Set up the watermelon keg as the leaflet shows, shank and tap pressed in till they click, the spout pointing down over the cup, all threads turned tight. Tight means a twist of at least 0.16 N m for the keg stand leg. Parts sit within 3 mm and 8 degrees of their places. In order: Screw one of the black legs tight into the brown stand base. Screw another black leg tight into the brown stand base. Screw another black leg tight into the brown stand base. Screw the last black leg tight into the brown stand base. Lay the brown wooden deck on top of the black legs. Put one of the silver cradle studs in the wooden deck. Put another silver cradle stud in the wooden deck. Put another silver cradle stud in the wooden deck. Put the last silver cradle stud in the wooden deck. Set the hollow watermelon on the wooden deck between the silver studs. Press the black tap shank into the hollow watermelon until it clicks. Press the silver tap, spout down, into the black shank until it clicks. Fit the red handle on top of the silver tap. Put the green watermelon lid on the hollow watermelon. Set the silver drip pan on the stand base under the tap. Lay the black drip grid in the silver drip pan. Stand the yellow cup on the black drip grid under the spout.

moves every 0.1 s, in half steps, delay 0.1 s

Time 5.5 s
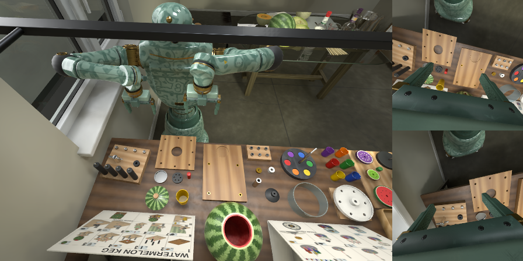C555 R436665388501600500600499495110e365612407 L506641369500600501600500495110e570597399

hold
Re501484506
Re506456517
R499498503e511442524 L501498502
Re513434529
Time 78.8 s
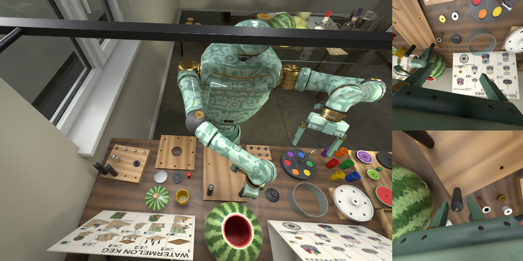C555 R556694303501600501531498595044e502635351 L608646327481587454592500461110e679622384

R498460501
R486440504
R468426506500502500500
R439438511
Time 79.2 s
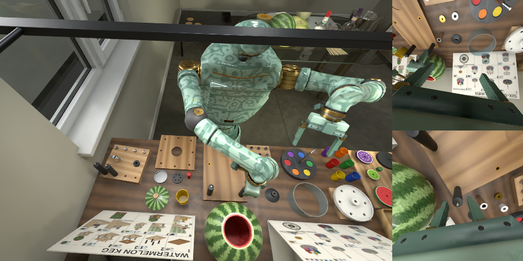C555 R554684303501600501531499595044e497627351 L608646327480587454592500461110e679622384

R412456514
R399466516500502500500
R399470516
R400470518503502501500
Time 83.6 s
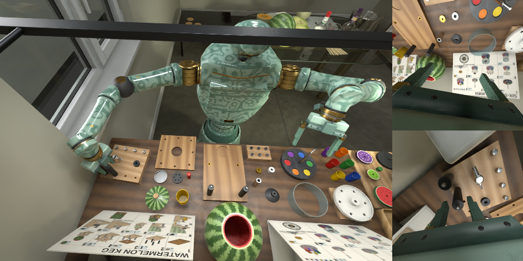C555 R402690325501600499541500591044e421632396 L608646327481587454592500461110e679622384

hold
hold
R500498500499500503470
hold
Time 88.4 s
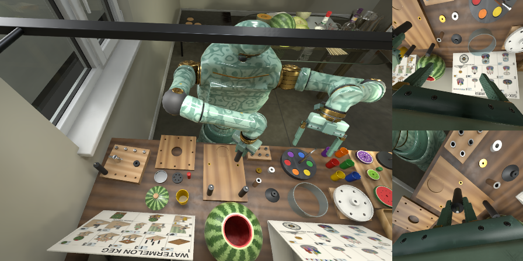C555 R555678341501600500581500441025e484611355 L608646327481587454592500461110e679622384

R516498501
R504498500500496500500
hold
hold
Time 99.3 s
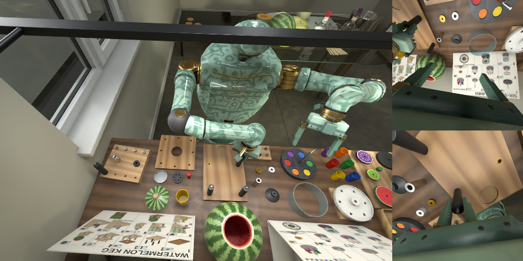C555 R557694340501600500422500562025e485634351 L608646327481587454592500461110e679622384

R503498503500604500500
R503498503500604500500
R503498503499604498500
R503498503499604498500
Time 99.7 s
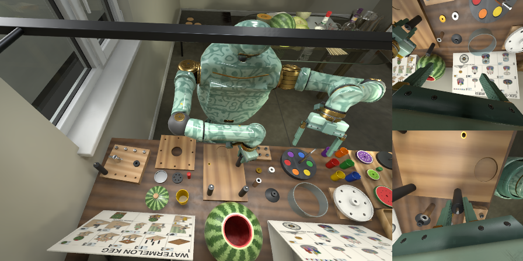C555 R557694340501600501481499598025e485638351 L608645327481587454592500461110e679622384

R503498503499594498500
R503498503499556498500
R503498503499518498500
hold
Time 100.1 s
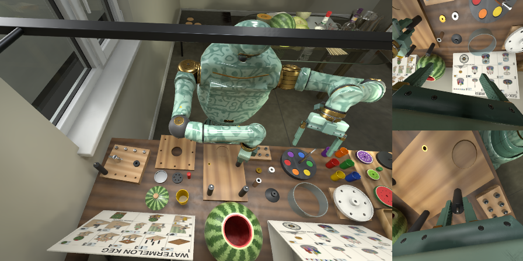C555 R557694340501600501545499589025e485643351 L608645327481587454592500461110e679622384

hold
R504498500499498498510
hold
hold
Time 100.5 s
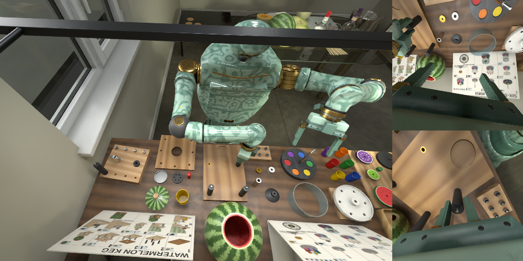C555 R557694340501600501545499589035e485643351 L608645327481587454592500461110e679622384

hold
R499498503500490500500
R499498503500450500500
R498500501500412500500
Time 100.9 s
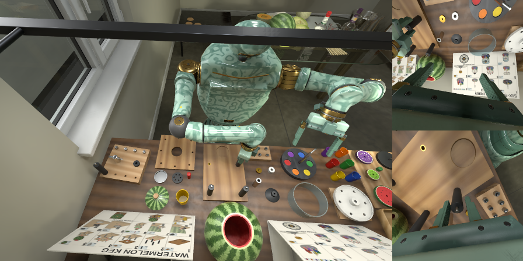C555 R557694341501600501537499593035e485642351 L608646327481587454592500461110e679622384

R500498500500396500500
R500498500500394500500
R500498500500396500500
R499498503500396500500
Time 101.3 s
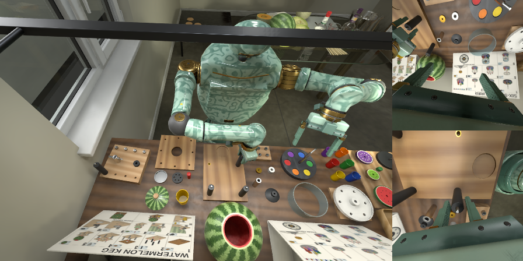C555 R557694340501600501460500592035e485636351 L608646327481587454592500461110e679622384

R499500503500394500500
R500500500500394500500
R500498500500396500500
R499498503500396500500
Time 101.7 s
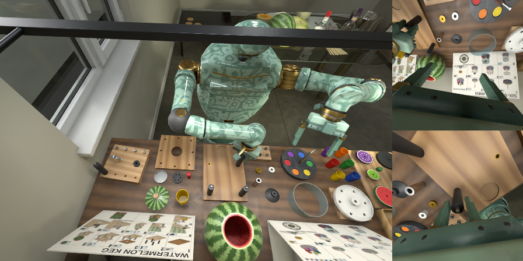C555 R557694340501600501406500534035e485630351 L608646327481587454592500461110e679622384

R498498501500394500500
R500498500499394498500e503488501
R500498500499396498500
R498498501500396500500
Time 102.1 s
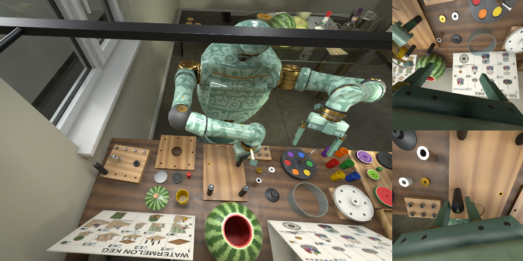C555 R558694341501600501411501455035e486627351 L608646327481587454592500461110e679622384

R498498501500394500500
R500498500500394500500
R500500500500394500500
R500500500500396500500
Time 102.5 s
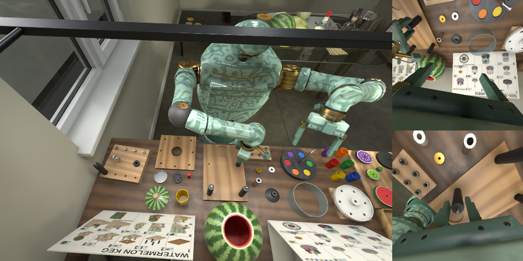C555 R557694340501600501471501404035e487623352 L608645327481587454592500461110e679622384

R501498502500396500500
R499498503500394500500
R499498503500394500500
R500500500500396500500
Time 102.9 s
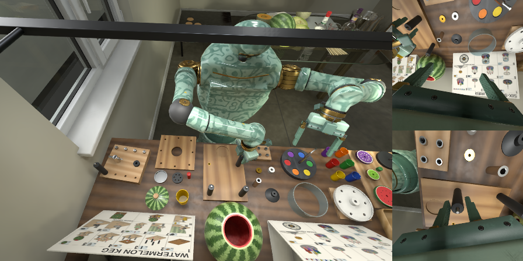C555 R557694341501600500550500413035e487620353 L608645327481587454592500461110e679622384

R500500500500396500500
R500498500500404500500
R498498501500444500500
R498498501500482500500
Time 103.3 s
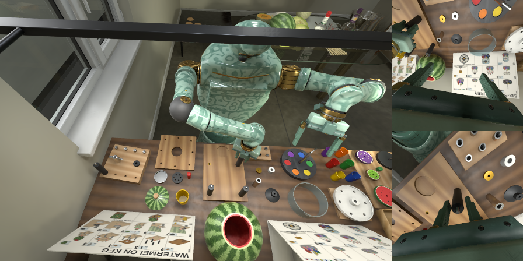C555 R558694340501600500595499468035e488618353 L608646327481587454592500461110e679622384

hold
R501500502500502500479
hold
hold
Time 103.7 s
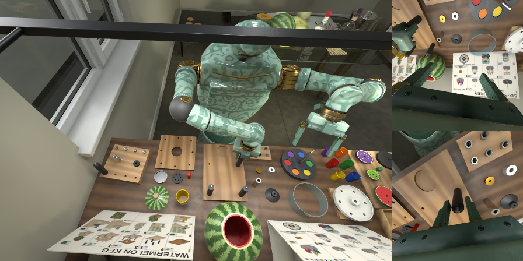C555 R557694341501600500596499471025e488618353 L608646327481587454592500461110e679622384

hold
R498498501500510500500
R500498500500550500500
R500498500500588500500
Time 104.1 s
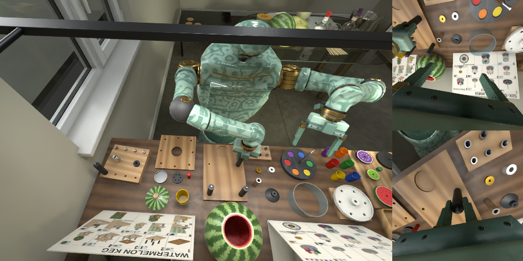C555 R557694341501600500593499463025e488619353 L608646327481587454592500461110e679622384

R500498500500602500500
R501498502500604500500e494518496
R501498502500606500500
R501498502500606500500
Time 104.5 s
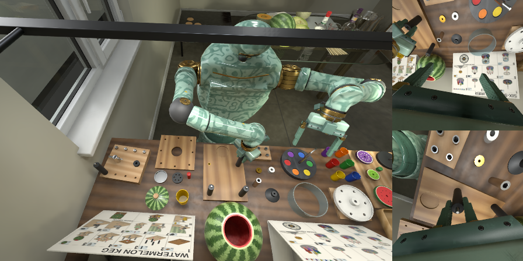C555 R557694341501600500540500408025e487622352 L608646327481587454592500461110e679622384

R501498502500604500500
R501498502500604500500
R501498502500606500500
R501498502500606500500
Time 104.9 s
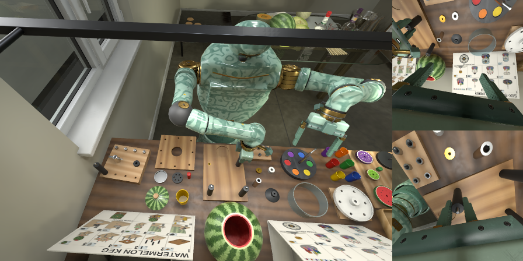C555 R557694340501600500470501404025e486624352 L608645327481587454592500461110e679622384

R501498502500604500500
R501498502500604500500
R501498502500606500500
R501498502499606498500
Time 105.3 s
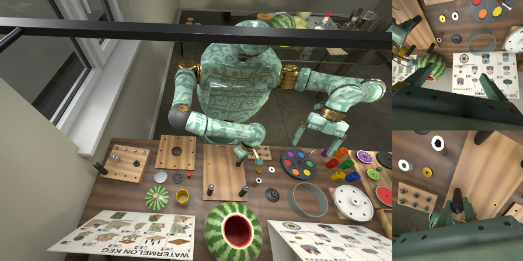C555 R557694340501600501406501465025e486628351 L608646327481587454592500461110e679622384

R501498502499604498500
R501498502500604500500
R501498502500606500500
R501498502500606500500
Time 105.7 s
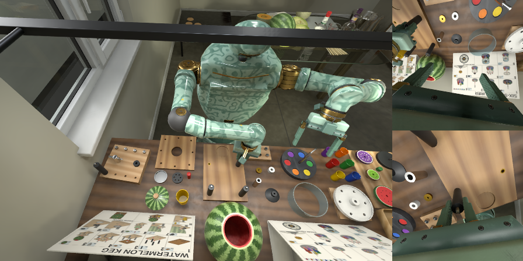C555 R557694340501600501410500544025e485633351 L608646327481587454592500461110e679622384

R501498502500604500500
R501498502500604500500
R503498501500606500500
R503498501500606500500
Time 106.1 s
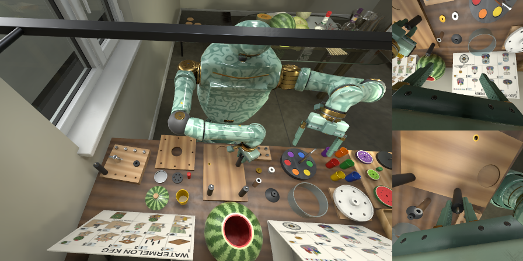C555 R557694340501600501470499595025e485638351 L608646327481587454592500461110e679622384

R503498503498606501500
R503498503498594501500
R503498501499554498500
R503498501499518498500
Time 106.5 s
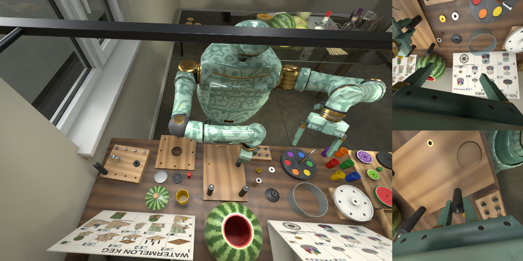C555 R557694340501600501541499591025e485642351 L608646327481587454592500461110e679622384

hold
hold
R503498501500498500510
hold
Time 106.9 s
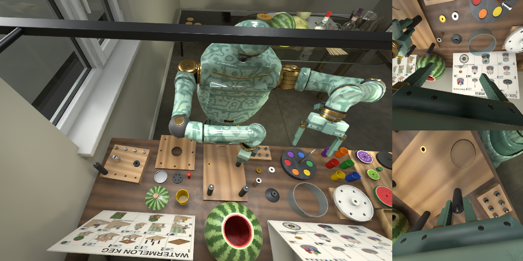C555 R557694340501600501545499589025e485642351 L608645327481587454592500461110e679622384

hold
R501498502
R499498503499490498500
R499498503499450498500
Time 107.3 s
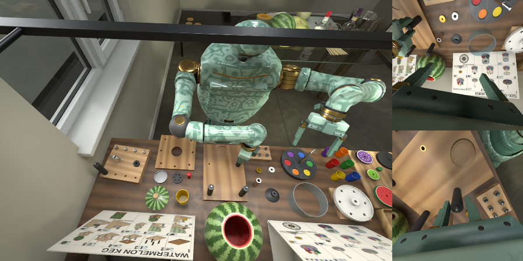C555 R558694340501600501543499590035e485642351 L608646327481587454592500461110e679622384

R498500501500414500500
R498500501499400503500
R500498500498396501500
R501498502500396500500
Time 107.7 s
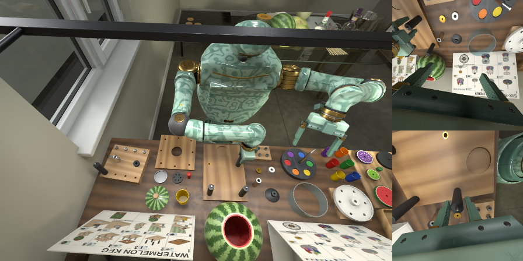C555 R557694341501600500481500598035e485636351 L608646327481587454592500461110e679622384

R498500501500398500500
R500500500500398500500
R500498500500396500500
R500498500500396500500
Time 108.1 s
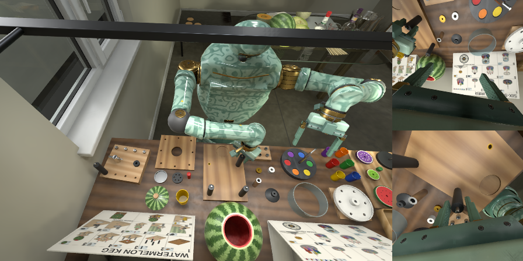C555 R557694341501600500416501555035e485631351 L608646327481587454592500461110e679622384

R499498503500398500500
R498498501500398500500e503488501
R498498501500396500500
R500498500500396500500
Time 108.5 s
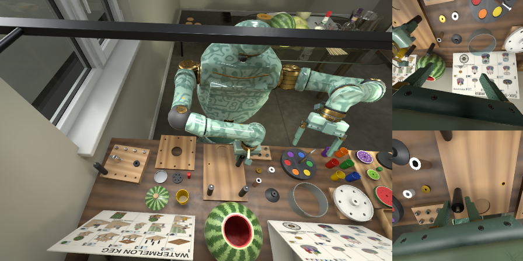C555 R557694341501600501402501478035e485628351 L608645327481587454592500461110e679622384

R500498500500398500500
R498500501500398500500
R499500503500396500500
R501498502500396500500
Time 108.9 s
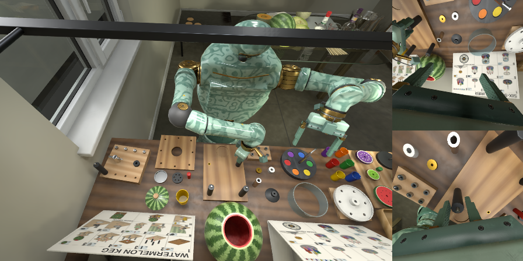C555 R557694341501600500447501415035e486624352 L608646327481587454592500461110e679622384

R500498500500398500500
R500500500500398500500
R498498501500396500500
R500498500500396500500
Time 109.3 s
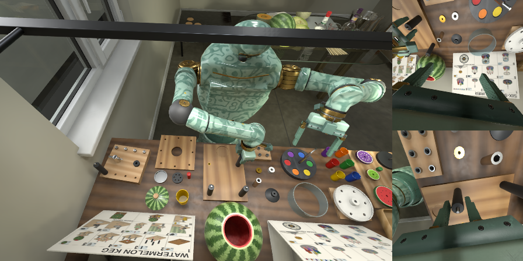C555 R557694340501600500524500403035e487621352 L608646327481587454592500461110e679622384

R501500502500398500500
R501498502500398500500
R498498501500396500500
R498500501500396500500
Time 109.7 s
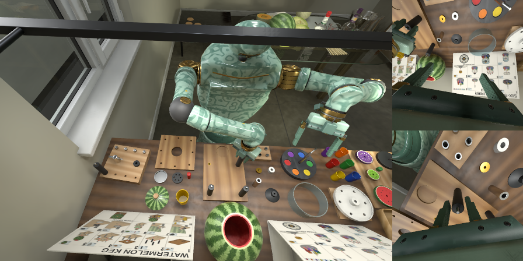C555 R558694341501600500586499449035e488618353 L608646327481587454592500461110e679622384

R498500501501408502500
R500498500501446502500
R500498500500482500500
R501498502
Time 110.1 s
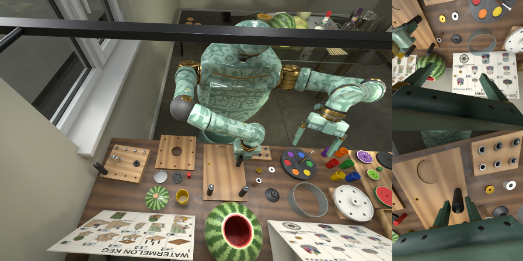C555 R557694340501600501600499501035e488617353 L608646327481587454592500461110e679622384

R501498502500502500479
hold
hold
hold
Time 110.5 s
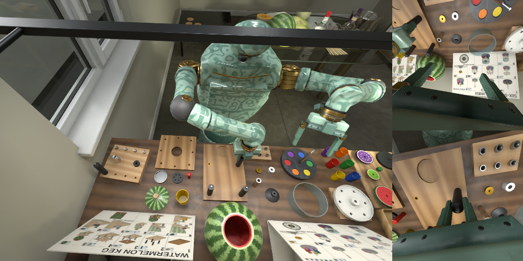C555 R558694341501600501600499501025e489617353 L608646327481587454592500461110e679622384

R498500501500510500500
R498500501500550500500
R500500500500588500500
R500500500500602500500
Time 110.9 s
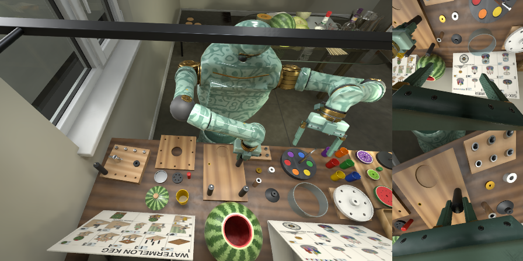C555 R558694341501600501594499466025e488618353 L608645327481587454592500461110e679622384

R498500501500604500500e494516496
R498500501500606500500
R498500501500606500500
R500500500500606500500
